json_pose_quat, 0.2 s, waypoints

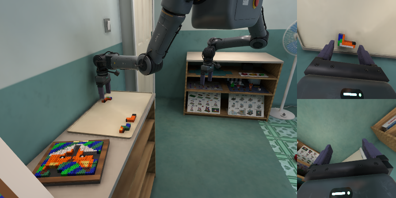R 267 -379 29, 0 0 -100, 0 100 0, 94. L 559 305 50, 0 0 -100, -51 86 0, 73. Base. Camera -403 839 481, 67 -62 -40, -69 -72 -2
{"right": {"position": [0.267, -0.379, 0.029], "rotation": [0.000, 0.000, 1.000, 0.000], "gripper": 0.094}, "left": {"position": [0.559, 0.305, 0.050], "rotation": [0.002, 0.267, -0.964, 0.000], "gripper": 0.073}, "base": [0.000, 0.000, 0.000]}

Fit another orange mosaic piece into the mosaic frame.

{"right": {"position": [0.266, -0.379, 0.029]}, "left": {"position": [0.558, 0.306, 0.049], "rotation": [0.002, 0.266, -0.964, 0.000]}}
